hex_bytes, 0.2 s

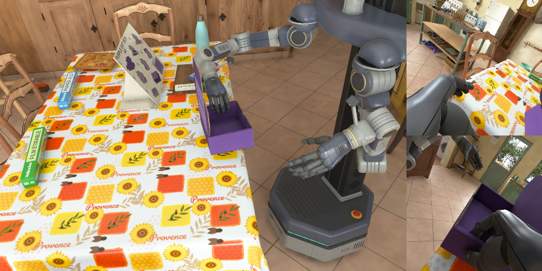R 28 747 1093, 19 95 -25, 19 -29 -94, 4, tips 16 33 124, 26 52 125, 4 52 125, -13 51 122, -28 51 109. L 229 664 720, -74 50 45, 52 0 86, 96, tips 15 12 123, 21 -106 124, 4 -106 125, -12 -107 122, -28 -105 102. Base. Camera 1593, -5 62 78, 100 8 0

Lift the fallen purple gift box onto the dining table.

7398228B78037F57FEFFF800800800800800800800800800800800800800800800800800800800800800000800800800800800800800800800800800800800800800800800800
